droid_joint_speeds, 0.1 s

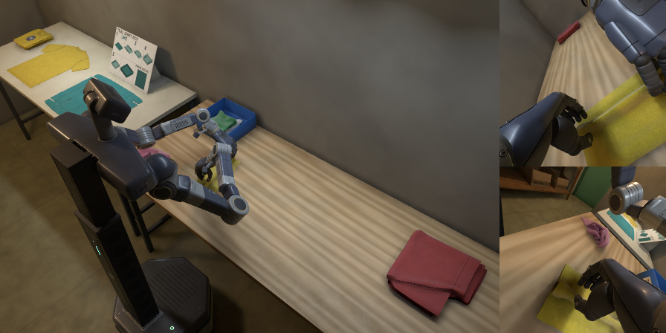R joints 42 55 -85 96 83 -75 -53, 391 -44 859, 0 -2 -100, -20 98 -2, 20, tips 16 33 122, 21 66 124, 4 70 125, -12 71 122, -28 73 109. L joints 11 53 -48 60 65 -74 -51, 563 -7 856, 0 -1 -100, -19 98 -1, 29, tips 15 -25 124, 21 -69 125, 4 -70 125, -12 -71 122, -28 -72 109. Torso joints 573. Base. Camera -460 -1228 2305, 50 52 -69, 68 -73 -6

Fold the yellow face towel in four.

[-0.05, -0.04, -0.02, -0.20, 0.06, -0.04, -0.25, 0.74, -0.006, -0.111, 0.028, 0.000, 0.053, 0.016, 0.000, 0.014, 0.015, 0.000, 0.000, 0.000, 0.000, 0.000, 0.000, -0.02, -0.09, -0.05, 0.00, -0.13, 0.08, 0.08, 0.68, 0.000, 0.000, 0.000, 0.000, 0.000, 0.000, 0.000, 0.000, 0.000, 0.000, 0.000, 0.000, 0.000, 0.000, 0.000, 0.000, 0.000, 0.000, 0.00]
